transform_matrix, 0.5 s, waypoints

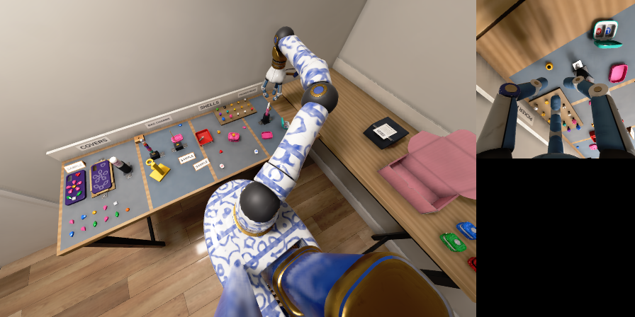R 478 -411 961, -1 1 -100, -41 91 1, 30, tips 0 -23 147, 20 11 147, -20 11 147. Base. Camera -4 114 1511, 41 -27 -87, -55 -84 0
matrix: -0.911 -0.412 -0.011 0.478 -0.412 0.911 0.009 -0.411 0.007 0.012 -1.000 0.961; gripper: 0.030; thumb: 0.000 -0.023 0.147; index: 0.020 0.011 0.147; middle: -0.020 0.011 0.147
base: 0.000 0.000 0.000

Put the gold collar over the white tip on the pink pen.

matrix: -0.911 -0.412 -0.004 0.488 -0.412 0.911 0.004 -0.425 0.002 0.005 -1.000 0.861; thumb: 0.000 -0.022 0.147; index: 0.020 0.012 0.147
